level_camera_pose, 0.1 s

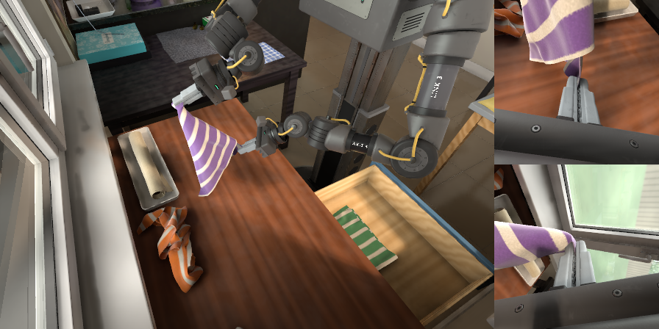R -179 428 582, -87 42 -24, -36 -89 -27, 2. L -23 665 639, -81 58 7, 8 0 100, 2. Camera 1606, -1 76 65, 100 1 0
R455607396413542476464411473002 L494666410419558507508500600002

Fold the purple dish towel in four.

R455607396412542476464411473000 L499662412421561504504499600000
